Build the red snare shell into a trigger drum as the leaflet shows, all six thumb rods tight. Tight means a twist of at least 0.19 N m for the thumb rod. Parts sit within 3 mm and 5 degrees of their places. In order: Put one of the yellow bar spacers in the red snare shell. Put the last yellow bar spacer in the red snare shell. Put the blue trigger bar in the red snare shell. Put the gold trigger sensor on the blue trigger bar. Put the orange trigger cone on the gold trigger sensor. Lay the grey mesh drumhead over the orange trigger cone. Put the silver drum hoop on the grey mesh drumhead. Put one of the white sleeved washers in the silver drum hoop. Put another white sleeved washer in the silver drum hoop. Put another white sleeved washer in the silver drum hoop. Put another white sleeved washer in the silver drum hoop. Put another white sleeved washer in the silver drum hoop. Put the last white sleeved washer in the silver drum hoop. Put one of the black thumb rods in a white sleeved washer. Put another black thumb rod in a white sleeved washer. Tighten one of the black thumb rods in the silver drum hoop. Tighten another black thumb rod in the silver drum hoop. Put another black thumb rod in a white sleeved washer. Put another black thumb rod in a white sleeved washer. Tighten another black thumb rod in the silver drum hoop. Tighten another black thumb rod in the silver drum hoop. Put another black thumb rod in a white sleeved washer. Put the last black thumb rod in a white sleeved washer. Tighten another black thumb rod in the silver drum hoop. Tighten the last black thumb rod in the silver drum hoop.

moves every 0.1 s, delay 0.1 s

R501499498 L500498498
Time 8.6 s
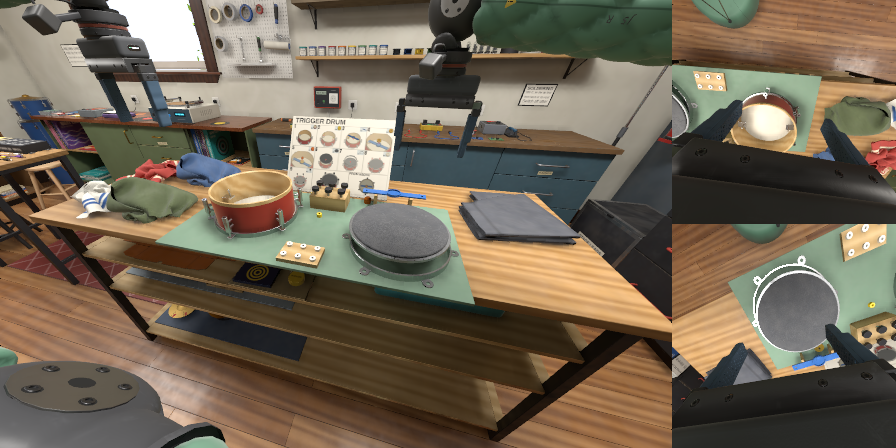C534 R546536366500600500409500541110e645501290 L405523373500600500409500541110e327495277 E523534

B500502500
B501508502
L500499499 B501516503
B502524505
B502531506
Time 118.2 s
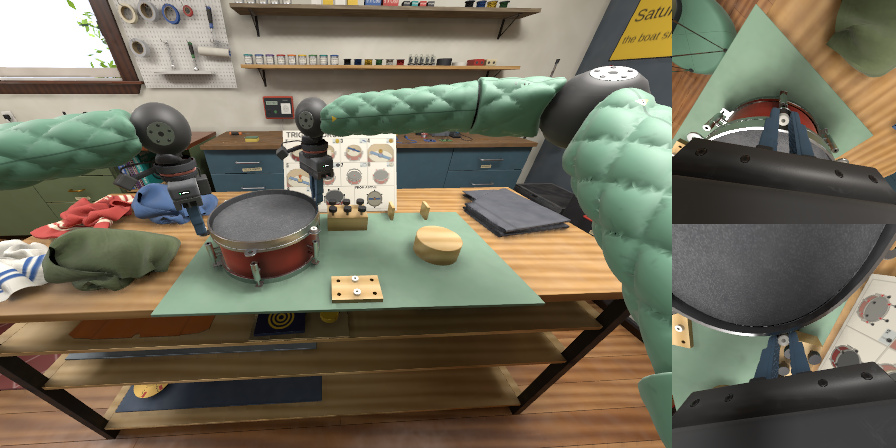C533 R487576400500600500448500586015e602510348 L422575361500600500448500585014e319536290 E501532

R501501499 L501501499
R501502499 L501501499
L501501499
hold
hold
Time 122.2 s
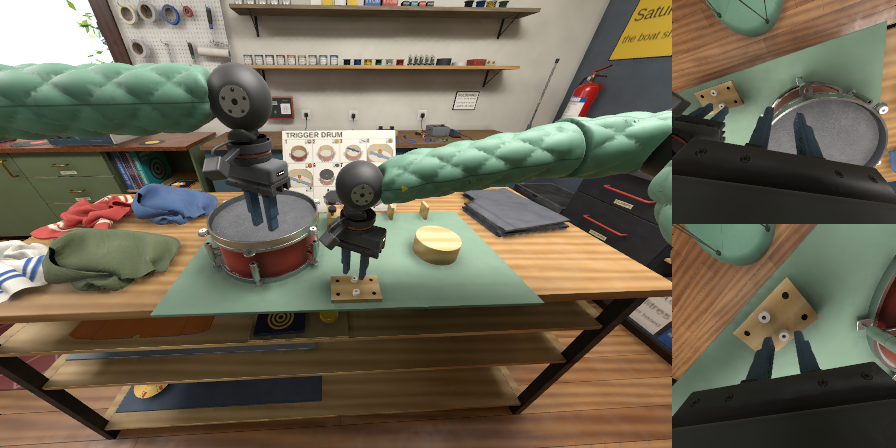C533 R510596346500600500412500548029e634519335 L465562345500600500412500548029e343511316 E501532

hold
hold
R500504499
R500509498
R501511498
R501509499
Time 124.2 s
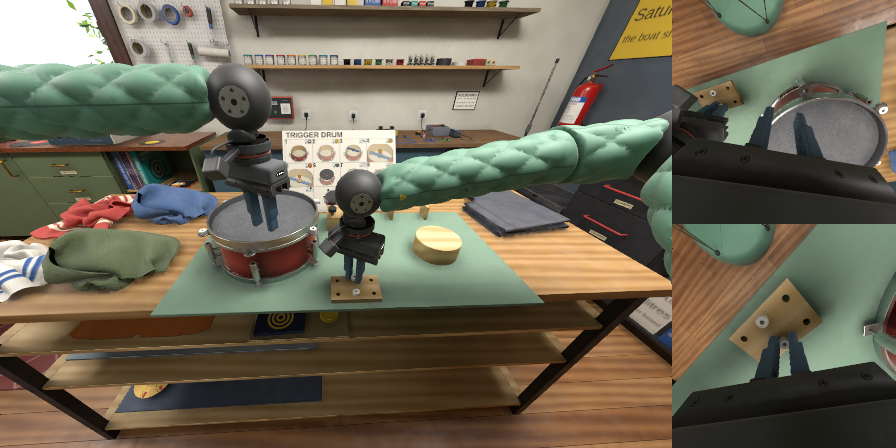C533 R510599345500600500412500548014e633522336 L465562345500600500412500548029e343512316 E501532

R523480496500496500500e523495482 L517508496500497500500
R537483494500495500500 L530516495500495500500
R547486493500494500500 L539523493500494500500e533497531
R554488492500493500500 L545529492500493500500e539497535
R554489492500492500500 L545531492500493500500e542499536
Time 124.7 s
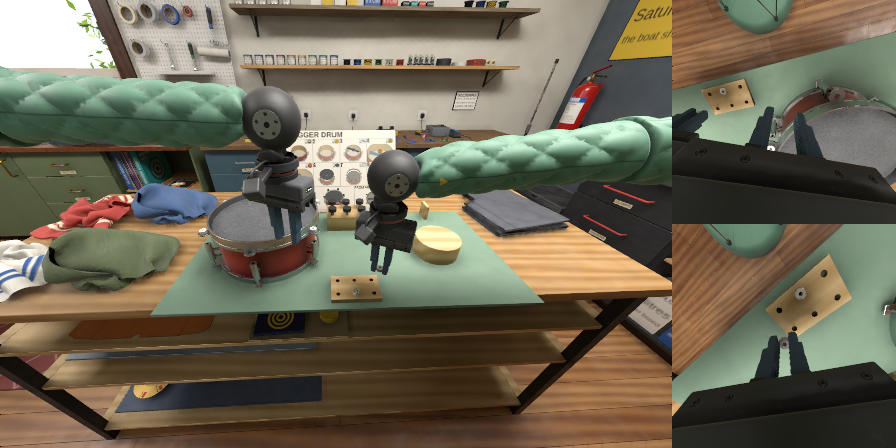C533 R527591343500600500408500540014e648520324 L478571343500600500409500541029e352510325 E501532

R551489492500492500500 L544532491500493500500e544503536
R551489492500492499500 L543532492500493500500e547504535
R548491493500493499500 L542531492500493500500e546507533
R542491493500494499500 L539529493501493499500e545507529
R531492495500495500500 L532526494501495499500e538508524
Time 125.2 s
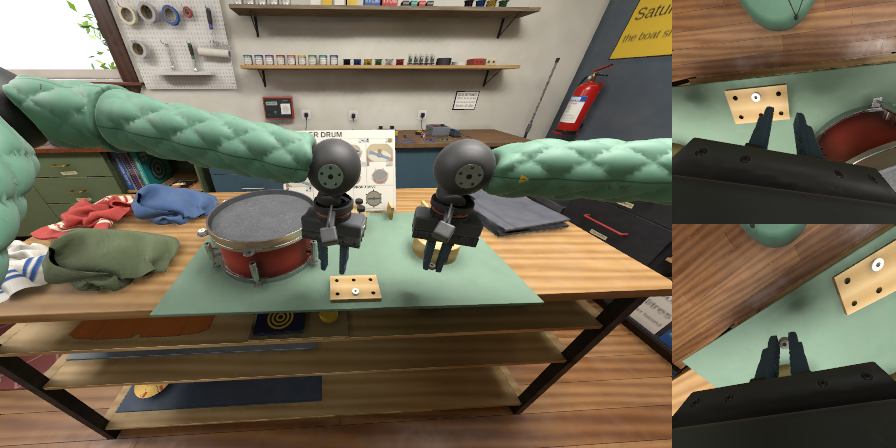C533 R553586339499600500404499527014e670527299 L501588339499600500404499529029e375509342 E501532

R519495496 L523518495500496499500e528508517
R507497498500499499500 L513510497
R501498499 L507506498
L503504498500499500500
hold
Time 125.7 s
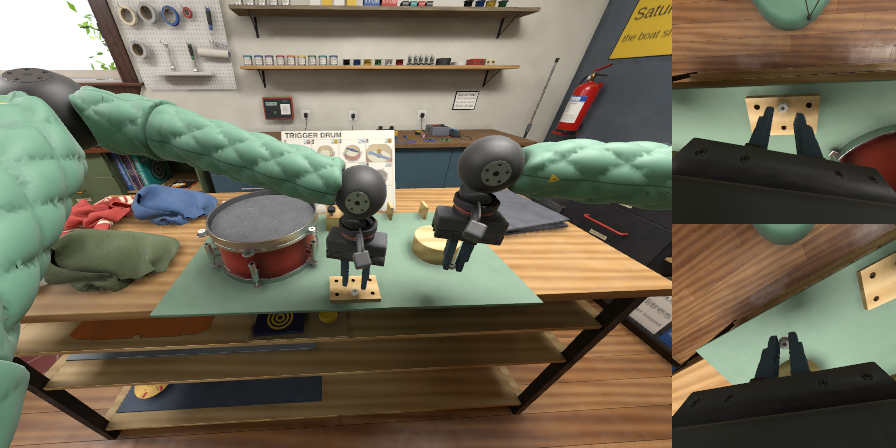C533 R560585338500600500403500524014e676530290 L510596337500600500403500524029e388511349 E501532

hold
hold
L499499499
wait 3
L498499499
R498498499
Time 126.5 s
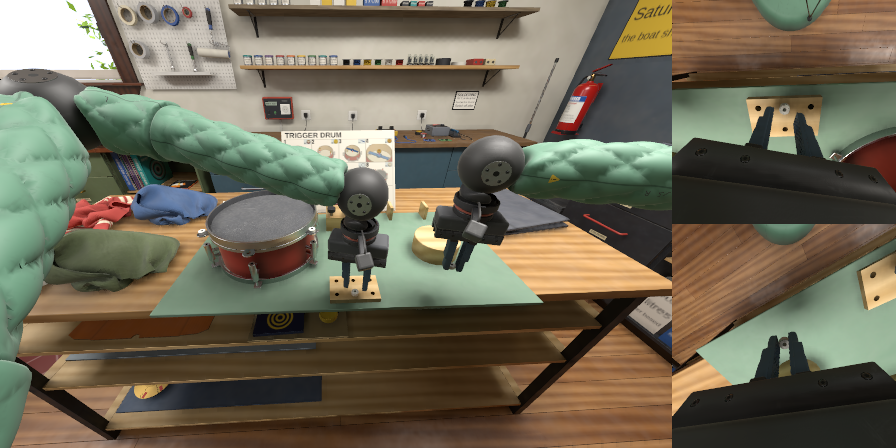C533 R560585338500600500403500524014e676530290 L510596337500600500403500524029e389511350 E501532

hold
hold
hold
R499499499 L499504499
L499508499
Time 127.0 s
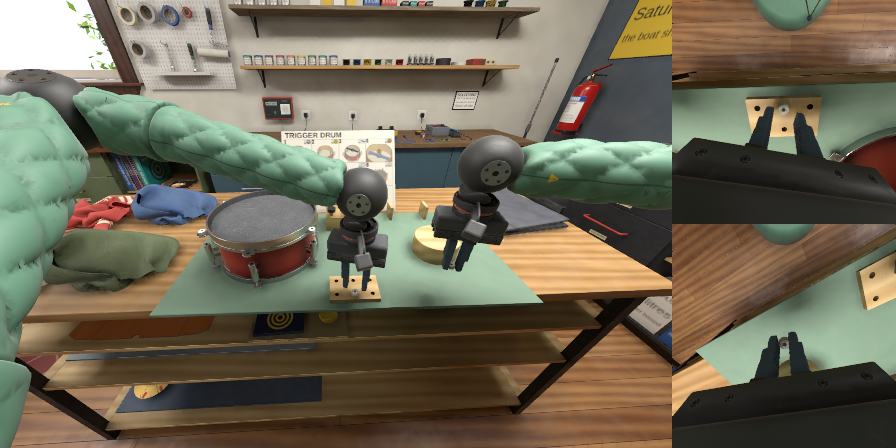C533 R560585338500600500403500524014e676530290 L510597337500600500403500524029e389511350 E501532

L499510499
L500509499
hold
L499501498
hold
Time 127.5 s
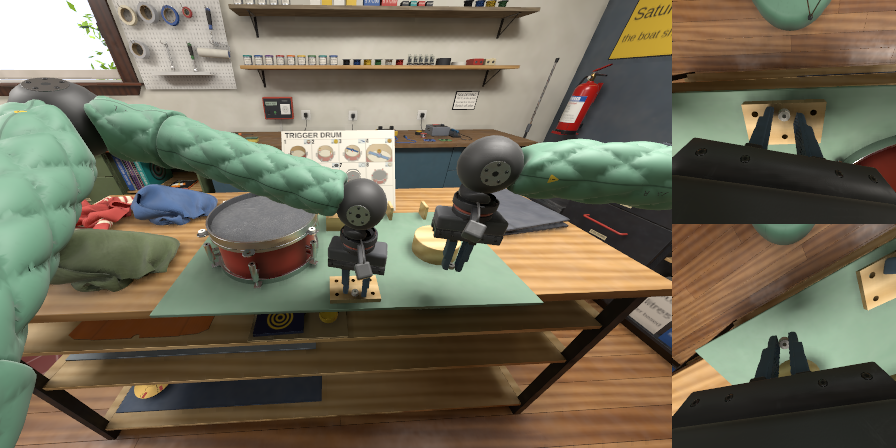C533 R560585338500600500403500524014e676530290 L510601337500600500403500523029e389514351 E501532

L499499499500500499471
hold
hold
hold
hold
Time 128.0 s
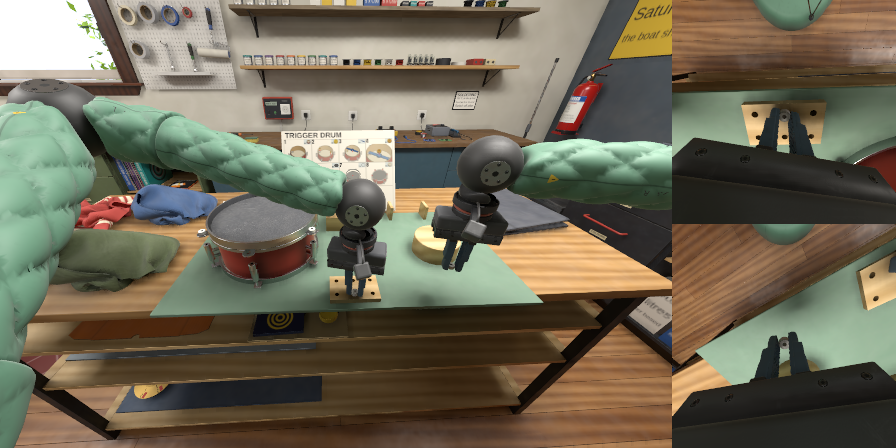C533 R560585338500600500403500524014e676530290 L510601337500600500403500524014e389514351 E501532

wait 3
L499490499
L498482501
L493473507e491488491
L487470515501499500500e484489488
L481465524501497500500
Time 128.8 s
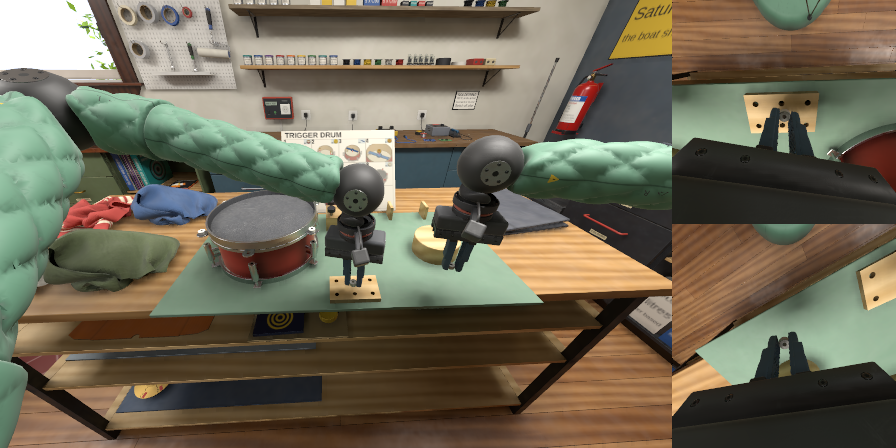C533 R560585338500600500403500524014e676530290 L508593339500600500403500523014e387511349 E501532

R497498499 L476465530500497500500
R489497500500499500500 L474464533500497500500
R479495500500498500500 L474465534500497501500
R465493500500497500500 L474467533500497501500e483496487
R453491500500497500500e466480543 L475471532500497500500e485497489
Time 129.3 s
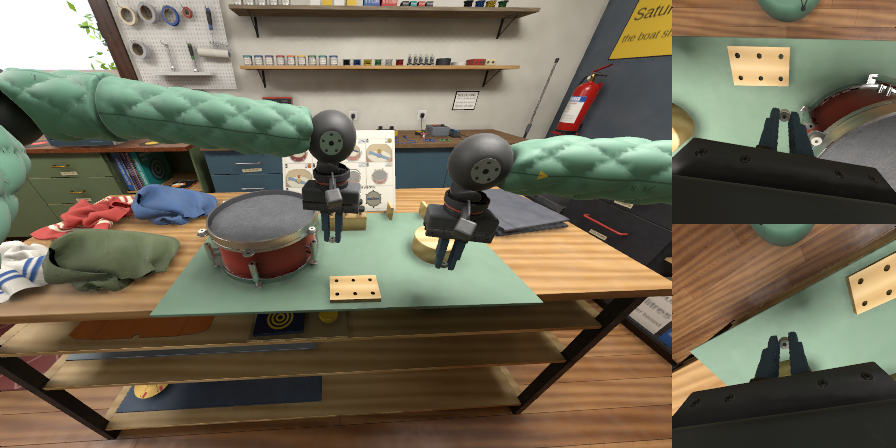C533 R554584339500600500402500522014e673528294 L497576356500600500402500518014e373508340 E501532

R446489500500496500500e458477547 L478480527500497500500e488501493
R442488501500496500500e453478549 L479487526501497500500e490504496
R442489501500496501500e451482546 L478495530501497500500e490509497
R444489501500496501500e450484542 L473497536501497500500e489511497
R442489500500496501500e447484541 L469499541500496500500e488513497
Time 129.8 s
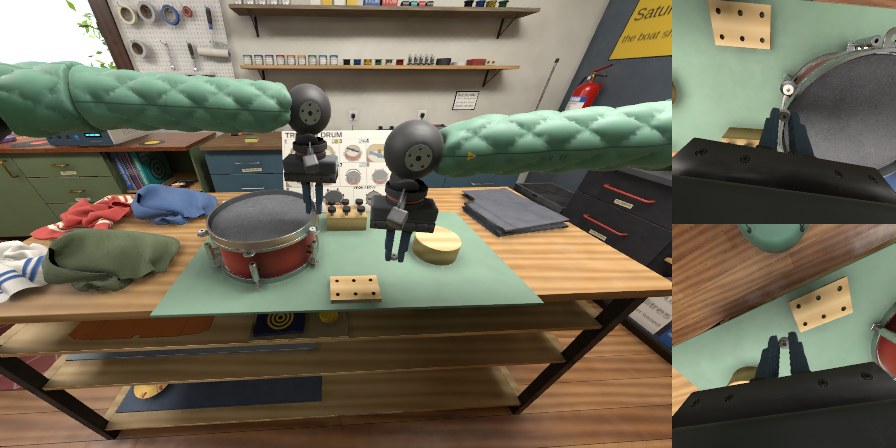C533 R526579340500600500401500515014e652516317 L486568372500600500401500513014e366507335 E501532

R442489500500496500500e445486538 L467499542500496500500e489512498
R443489500501496500500e445487534 L467499543501496500500
R442489500501496501500e444489531 L467498544501496500500
R444488501500496501500e445490527 L468498543501496501500
R445489501500496501500 L469499542501496501500
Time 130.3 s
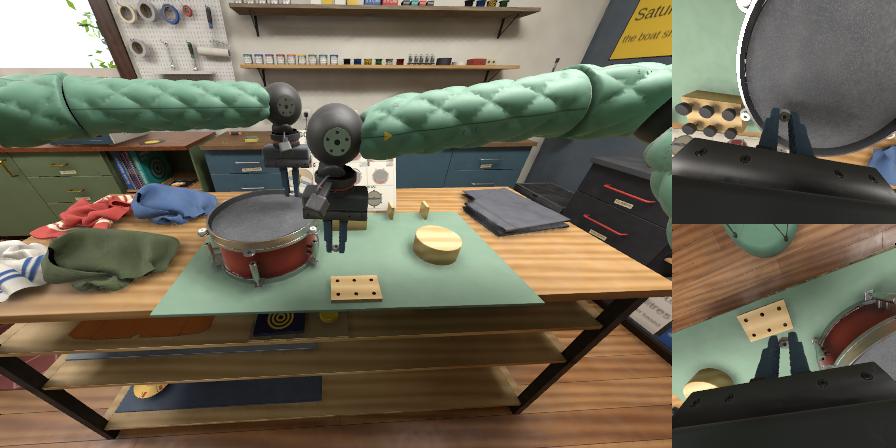C533 R496574340500600500400500508014e624507335 L469568395501600500400501506014e360512332 E501532

R445489501500496501500 L470499541501496500500
R445489500500496500500e444496520 L472500539500496500500
R444490500500496500500e443495517 L477502532500497501500
R447492500501496501500e447498514 L484503522501498501500
R457497500501497501500e456503512 L492502513
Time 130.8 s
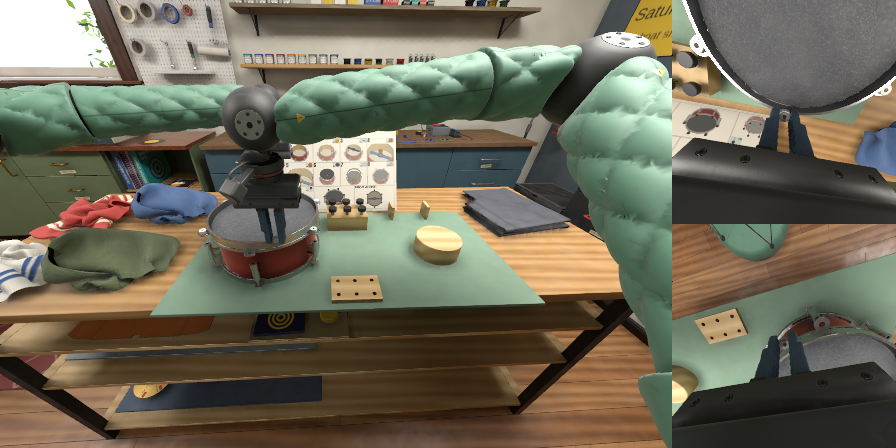C533 R467569342500600499400500501014e595501346 L455570415500600499400500499014e359516332 E501532

R469501500501498501500e467506509 L497502506501499500500
R482504499500498501500 L501502502
R492505499 L501502500
R499504499
R500502499
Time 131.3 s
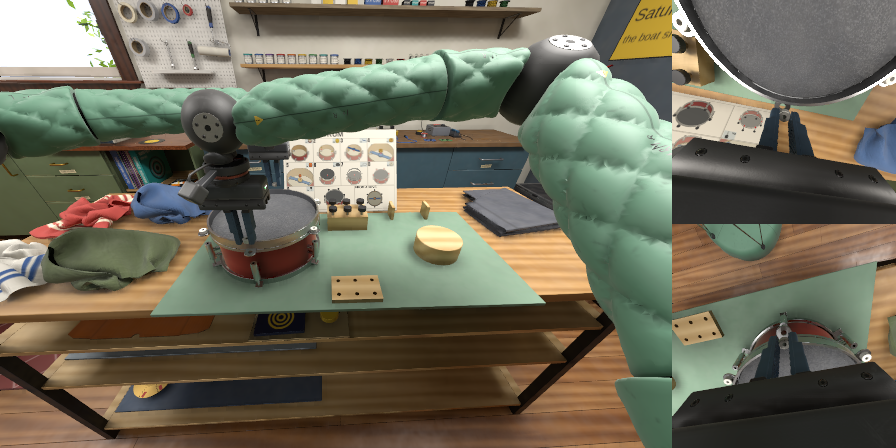C533 R455570342500600500400500497014e580501349 L453571418500600500400500498014e359517333 E501532

hold
hold
R501499499
hold
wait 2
R502498498 L502498499
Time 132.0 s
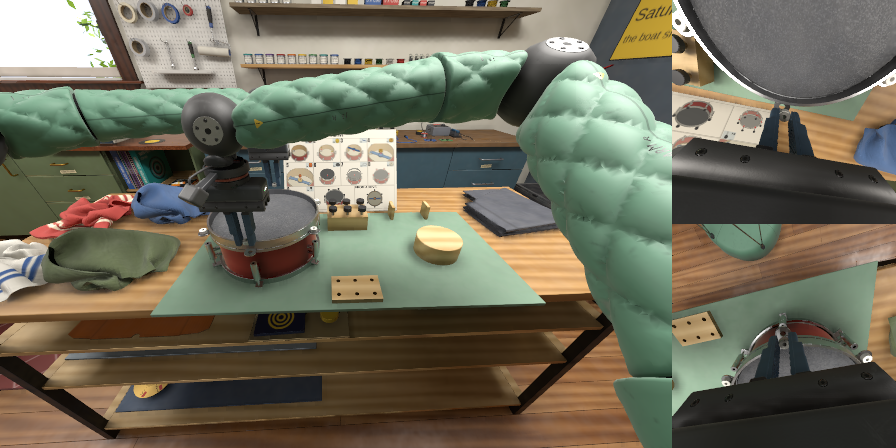C533 R455571342499600500400499497014e580502349 L453571418500600500400500498014e359517333 E501532

R503498498 L503498499
L503498499
R502499499
hold
hold
hold
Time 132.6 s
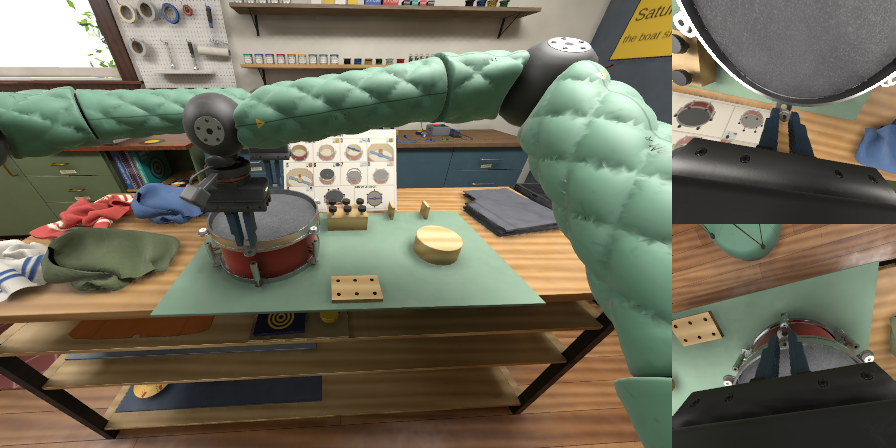C533 R455571342500600500400499497014e580502349 L453571418500600500400500498014e359517333 E501532

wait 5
R501503498 L502503498
R501508498 L502507498
R500510498 L502509499
R500507499 L501507499e504504505
R501503499 L501503499
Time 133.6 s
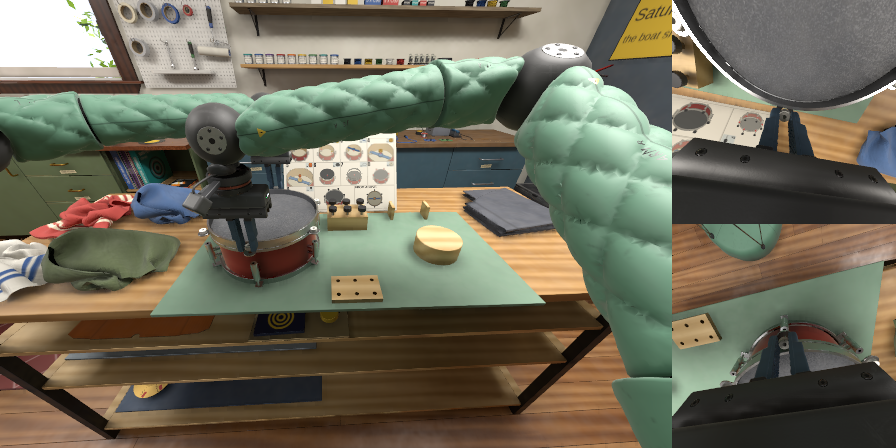C533 R455575342500600499400500497014e580504350 L454575418500600500400500498014e359519334 E501532

hold
L502498498
hold
hold
R500500499 L501500499
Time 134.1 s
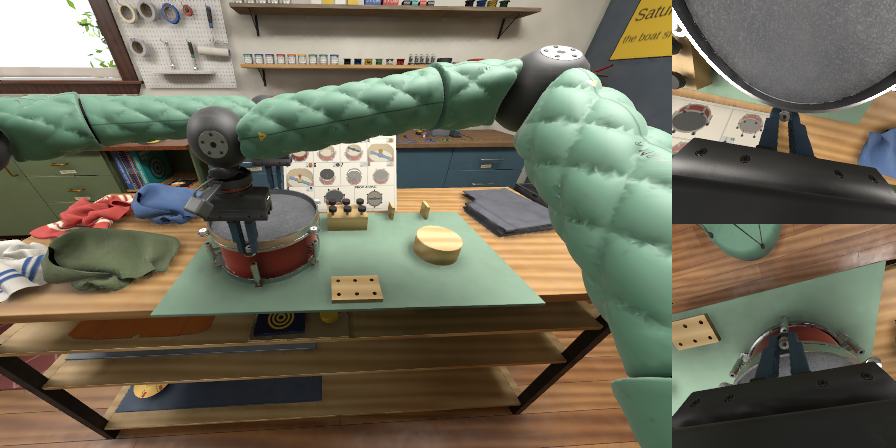C533 R455575342499600500400499497014e580504351 L454575418500600500400500498014e359518334 E501532

R500501499 L501500499
R501502499 L501501499
R501502499 L501501499
L501501499
hold
